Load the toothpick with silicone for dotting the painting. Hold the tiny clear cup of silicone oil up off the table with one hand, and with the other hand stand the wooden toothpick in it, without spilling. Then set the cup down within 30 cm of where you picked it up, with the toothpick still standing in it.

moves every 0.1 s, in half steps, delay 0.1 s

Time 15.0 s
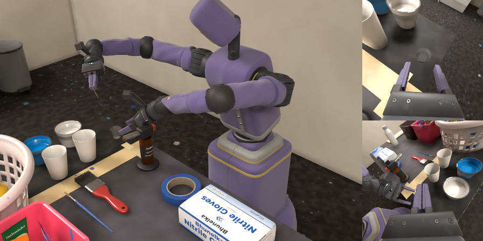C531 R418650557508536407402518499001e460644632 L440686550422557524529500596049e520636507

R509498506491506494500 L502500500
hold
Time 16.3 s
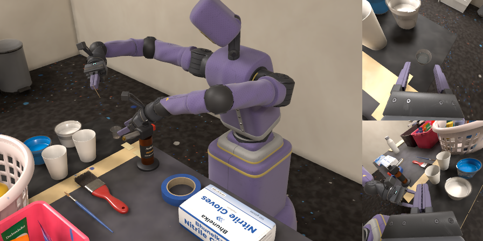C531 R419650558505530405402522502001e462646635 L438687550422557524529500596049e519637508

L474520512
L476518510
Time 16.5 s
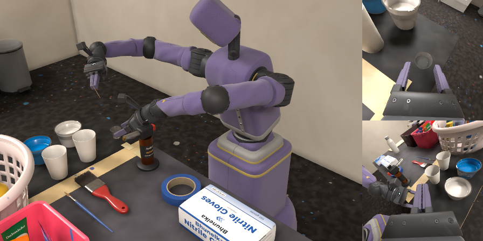C531 R419650558505530405402522502001e462646635 L435689551422557524529500596049e516639511

L483514507
L491508505
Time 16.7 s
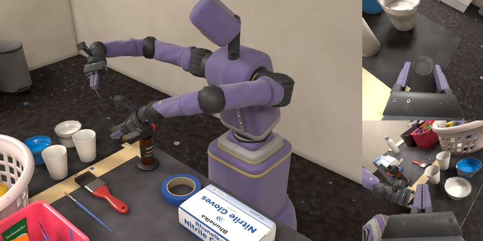C531 R419650558505530405402522502001e462646635 L432691552422557524529500596049e514640514

L497504504
hold
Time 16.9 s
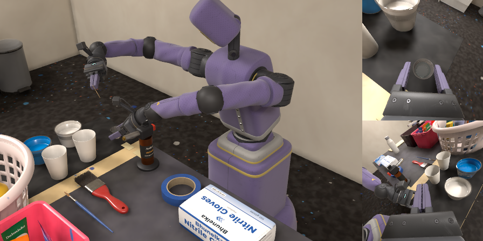C531 R419650558505530405402522502001e462646635 L431692553422557524529500596049e513641516

hold
L504498499
hold
L504498501500500500497
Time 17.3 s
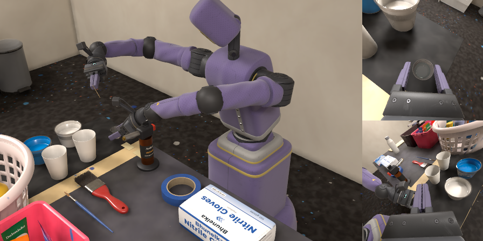C531 R419650558505530405402522502001e462646635 L431692553422557524529500596049e513642517

L504500501500500500496
hold
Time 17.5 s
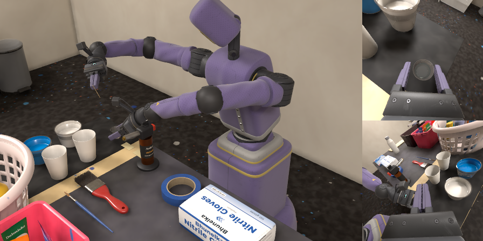C531 R419650558505530405402522502001e462646635 L430692553422557524529500596049e513642517

hold
L506498501
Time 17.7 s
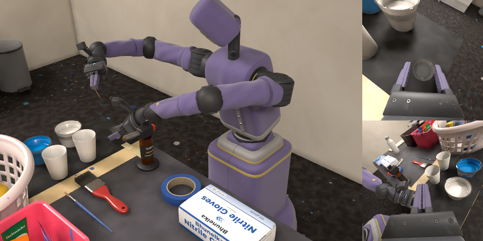C531 R419650558505530405402522502001e462646635 L430693553422557524529500596049e513642517

L506498501500500500497
hold
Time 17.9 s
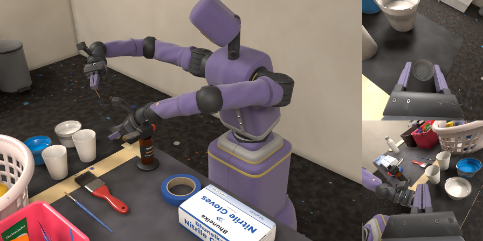C531 R419650558505530405402522502001e462646635 L430693553422557524529500596045e513642517

L506498501500500500497
hold
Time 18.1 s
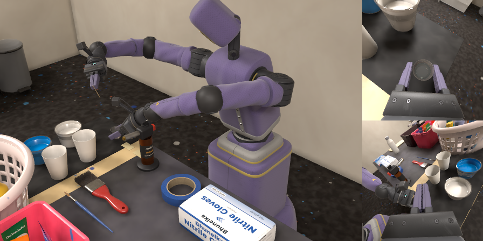C531 R419650558505530405402522502001e462646635 L430692553422557524529500596042e513642517

L506500499500500500497
hold
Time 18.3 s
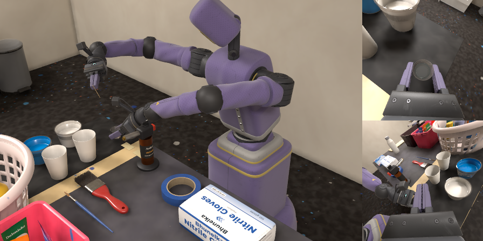C531 R419650558505530405402522502001e462646635 L431692553422557524529500596039e513641517

L504500501500500500497
hold
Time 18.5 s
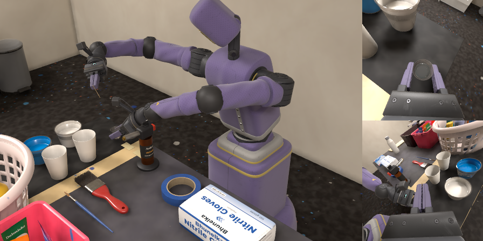C531 R419650558505530405402522502001e462646635 L431692553422557524529500596037e513641517

hold
L506498501
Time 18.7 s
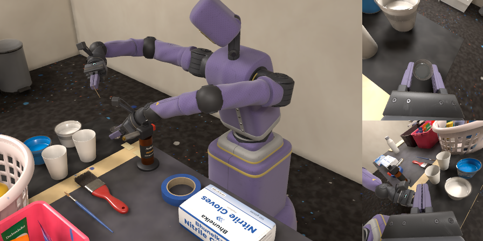C531 R419650558505530405402522502001e462646635 L430692553422557524529500596035e513641517

L506492501
L506484501
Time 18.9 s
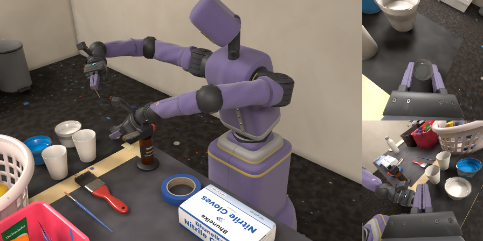C531 R419650558505530405402522502001e462646635 L431692553422558524529500596035e513641517

R504496501 L506474501
L504466501e501482504
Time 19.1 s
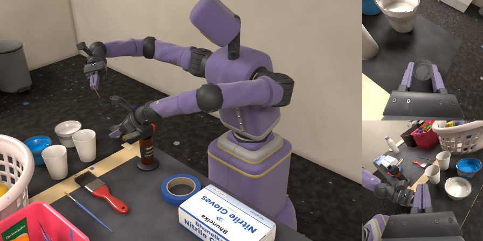C531 R419650558505530405402522502001e462646635 L431691553422558524529500596035e513640517

L506460501e504480501
R505498497 L506456499
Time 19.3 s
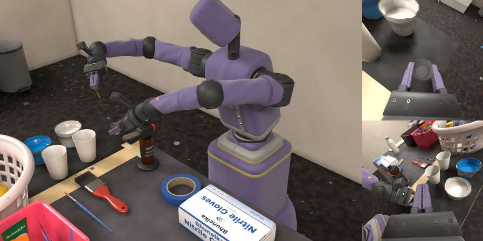C531 R419650558505530405402522502001e462646635 L430687553422558524529500596035e514637517

R514498488 L504452501e505470509
R526498478 L506452503e504482503
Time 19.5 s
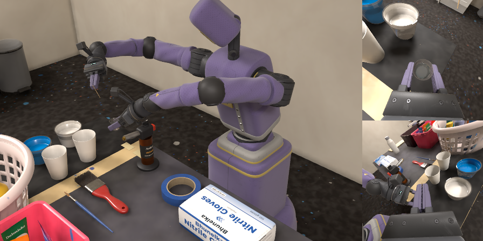C531 R419650557505530405402522502001e462646635 L431683553422558524529500596035e514634517

R538498466 L506458501e506484501
R544498459 L506466501
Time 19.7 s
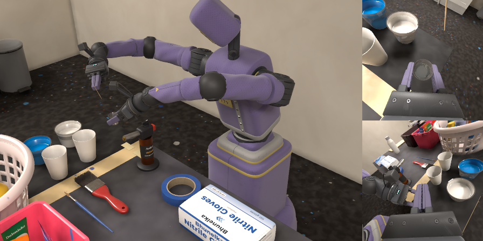C531 R421650555505530405402522502001e462646635 L431677553422558524529500596035e515631517

R539498464 L506474501
R529498475 L506484501
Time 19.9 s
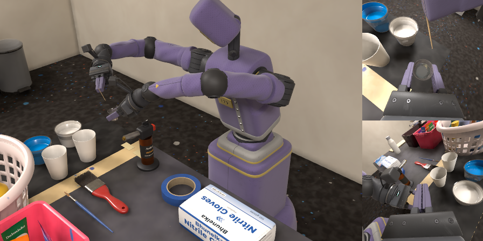C531 R426650550505530405402522502001e462646635 L431673553422558524529500596035e516628518

R519498485 L504490501
R511498494
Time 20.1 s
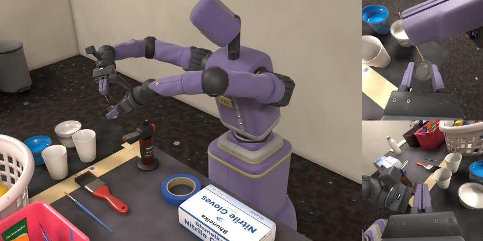C531 R428650547505530405402522502001e462646635 L431672553422558524529500596035e516628518

L506500501
hold
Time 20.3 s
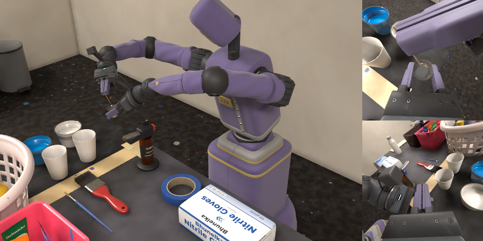C531 R429650546505530405402522502001e462646635 L430671553422558524529500596035e516627518

hold
hold
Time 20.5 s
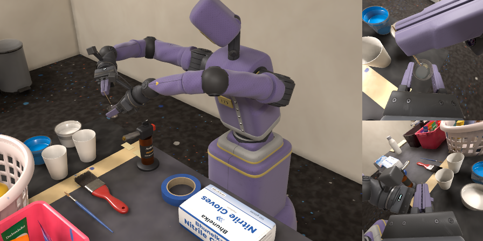C531 R429650546505530405402522502001e462646635 L431671553422558524529500596035e516627518

hold
hold
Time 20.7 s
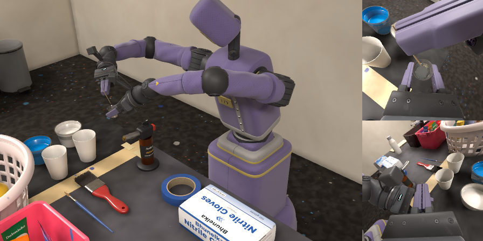C531 R429650547505530405402522502001e462646635 L431671553422558524529500596035e516627518

L508498501
hold
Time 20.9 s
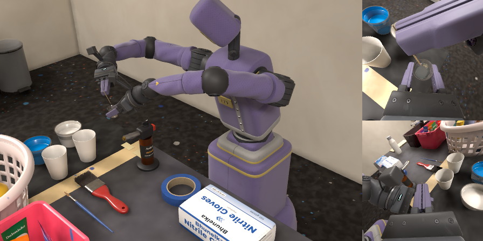C531 R429650547505530405402522502001e462646635 L431671553422558524529500596035e516627518

R504496499
L506500501
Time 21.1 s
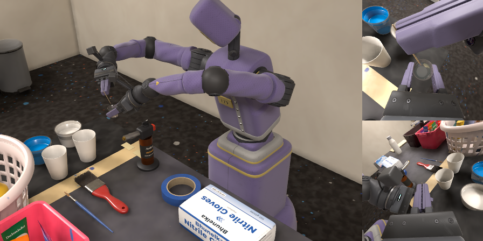C531 R429650547505530405402522502001e462646635 L431671553422558524529500596035e517627518

hold
R504500501
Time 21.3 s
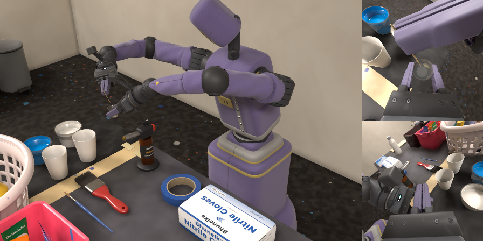C531 R429650546505530405402522502001e462646635 L431671553422558524529500596035e517627518

R504506501
R504514503
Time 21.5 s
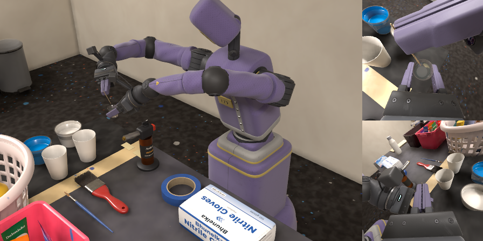C531 R429650546505530405402522502001e462646635 L431671553422558524529500596035e517627518

R506520503
R506524503
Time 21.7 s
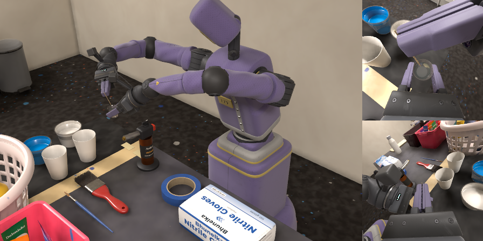C531 R429651547505530405402522502001e462647635 L431671553422558524529500596035e517627517

R505526505
R505526505
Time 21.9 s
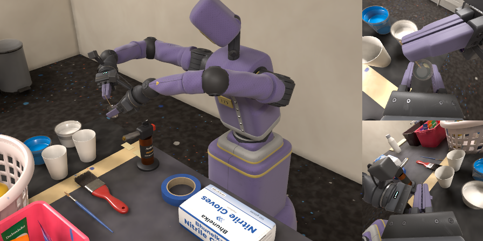C531 R430654547505530405402522502001e463647636 L431671553422558524529500596035e517627517

R506522503
R506516503
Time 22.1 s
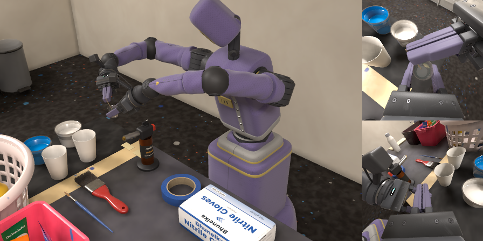C531 R430657547505530405402522502001e463648637 L431671553422558524529500596035e517627517

R506508503
R504504501
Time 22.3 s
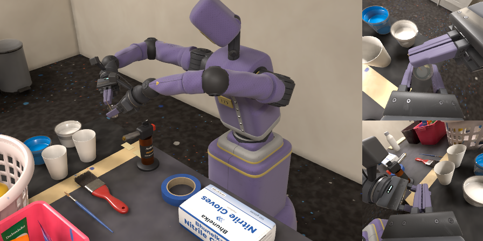C531 R430660548505530405402522502001e463648637 L431671553422558524529500596035e517627517

R504502501
hold
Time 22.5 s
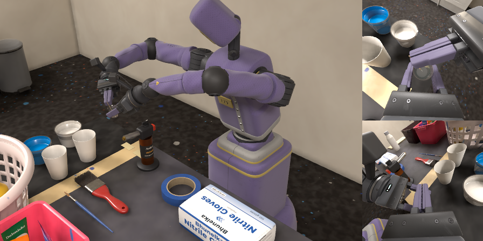C531 R430660548505530405402522502001e463648637 L431671553422558524529500596035e517627517

hold
hold
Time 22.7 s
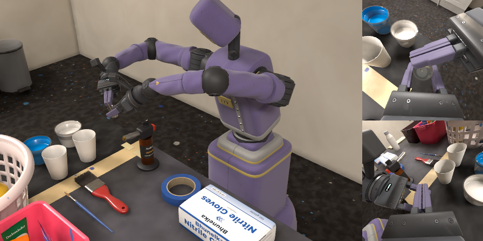C531 R430661548505530405402522502001e464648637 L431671553422558524529500596035e517627517

R502498498500500500516
hold
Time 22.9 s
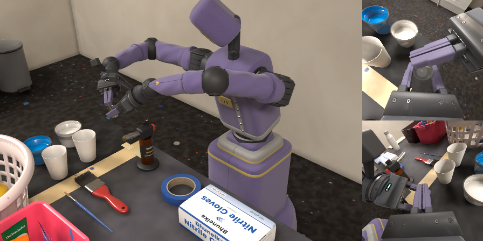C531 R430661548505530405402522502001e464648637 L431671553422558524529500596035e517627517

R504498501
hold
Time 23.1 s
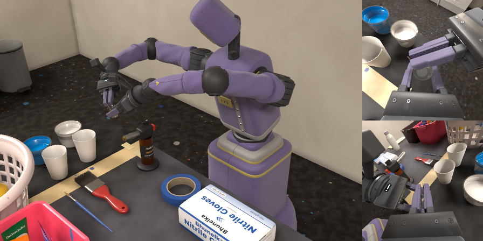C531 R430661548505530405402522502012e463648637 L431671553422558524529500596035e517627517

R503494507
R503492517
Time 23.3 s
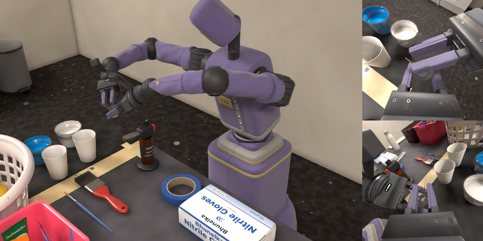C531 R430661548505530405402522502017e463648637 L431671553422558524529500596035e517627517

R501486529
R501480539
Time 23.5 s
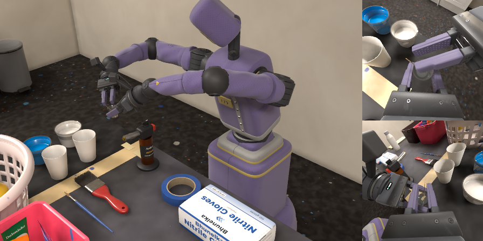C531 R430660550505530405402522502017e464649638 L431671553422558524529500596035e517627517

R502474549
R501470555
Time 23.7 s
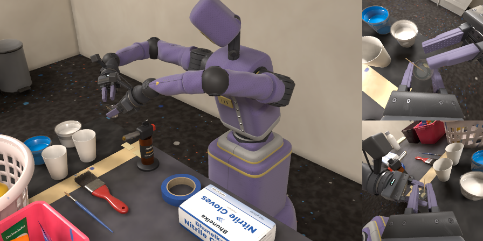C531 R430658554505530405402522502017e466649641 L431671553422558524529500596035e517627517

R500470549e512514510 Le496506499
R502476537
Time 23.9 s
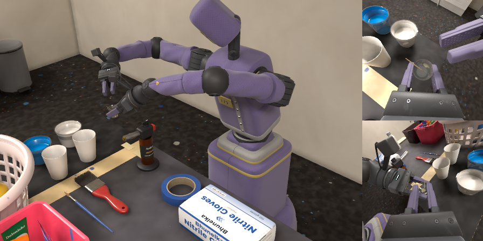C531 R430655560505530405402522502017e469650643 L431671553422558524529500596035e517627517

R502484523
R502492511
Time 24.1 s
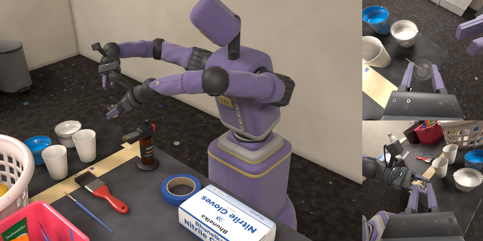C531 R429653564505530405402522502017e470652644 L431671553422558524529500596035e517627517

hold
hold
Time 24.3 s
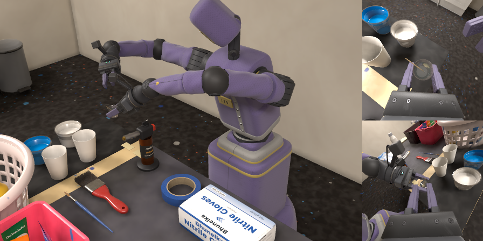C531 R429652566505530405402522502017e470652645 L431671553422558524529500596035e517627517

hold
L506510501
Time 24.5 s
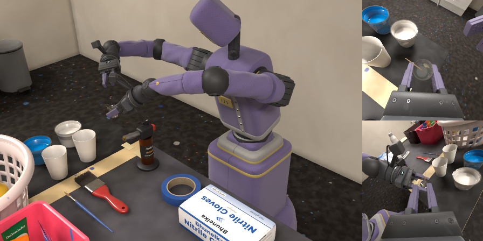C531 R429652566505530405402522502017e470652645 L431671553422558524529500596035e517627517

L506522501
L506532501
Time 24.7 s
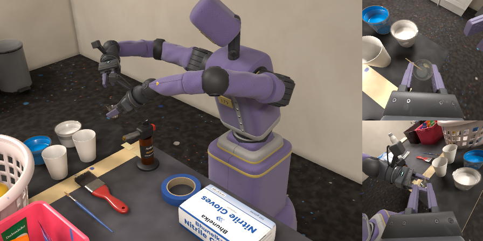C531 R429652566505530405402522502017e470652645 L431672553422558524529500596035e516628517

L506540501
L506546501
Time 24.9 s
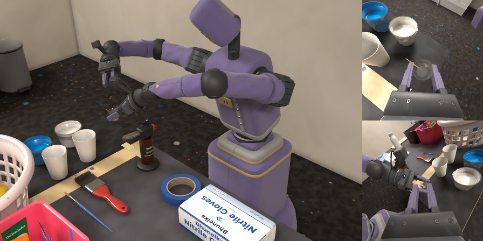C531 R429652566505530405402522502017e470652645 L431676553422558524529500596035e516630517

L506550501
L506548501
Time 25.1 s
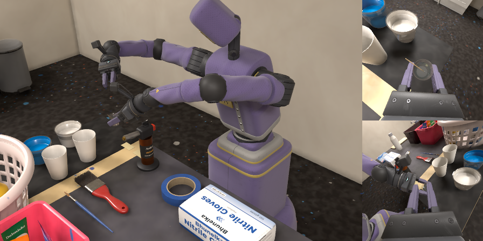C531 R429652566505530405402522502017e470652645 L431681553422558524529500596035e515634516

L506542499
L506532499
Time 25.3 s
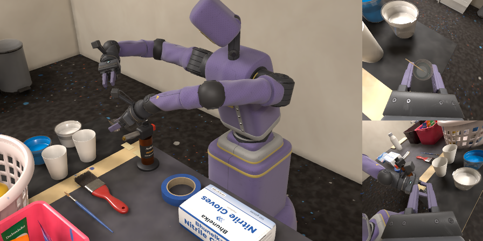C531 R429652566505530405402522502017e470652645 L431686553422557524529500596035e514638516

L504524501
L504516501
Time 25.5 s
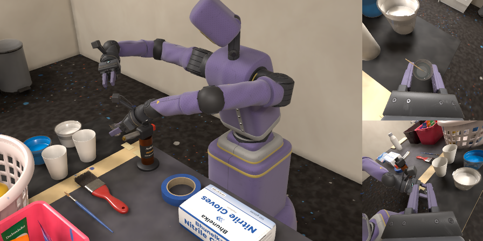C531 R429652566505530405402522502017e470652645 L431690553422557524529500596035e514642515

L506510501
hold
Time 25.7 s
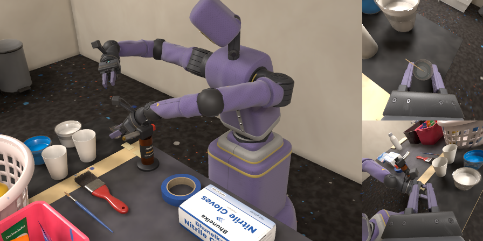C531 R429652566505530405402522502017e470652645 L431692553422557524529500596035e513644515

hold
hold
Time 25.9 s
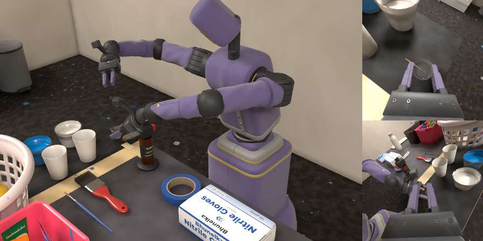C531 R429652566505530405402522502017e470652645 L431693553422557524529500596035e513644515

L504500501500500500521
hold
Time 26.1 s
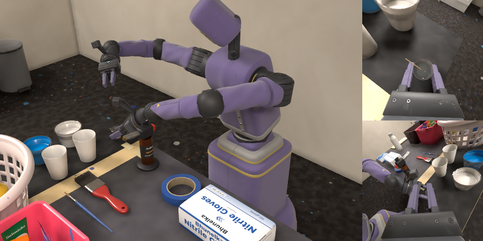C531 R429652566505530405402522502017e470652645 L431693553422557524529500596035e513644515

hold
hold
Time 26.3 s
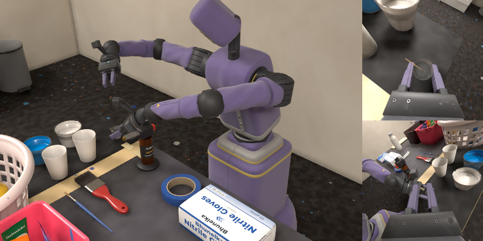C531 R429652566505530405402522502017e470652645 L431693553422557524529500596042e513644515

hold
hold
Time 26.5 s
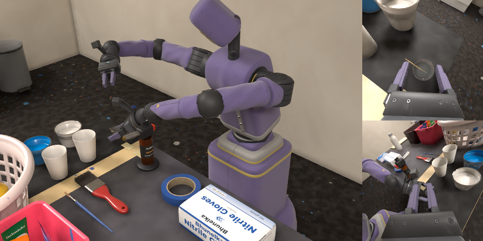C531 R429652566505530405402522502017e470652645 L431693553422558524529500596056e513644515

L511494498
L521486496
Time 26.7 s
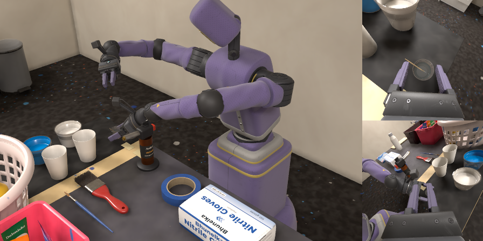C531 R429652566505530405402522502017e470652645 L431693553422557524529500596056e513644515

L534476494
L544468491
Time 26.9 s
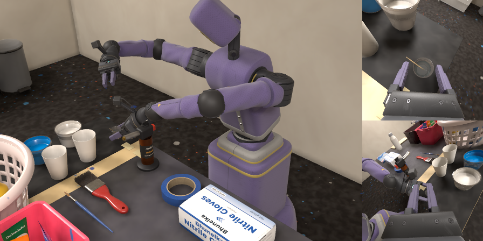C531 R429652566505530405402522502017e470652645 L432691552422557524529500596056e514643513

L552460491
L558452492
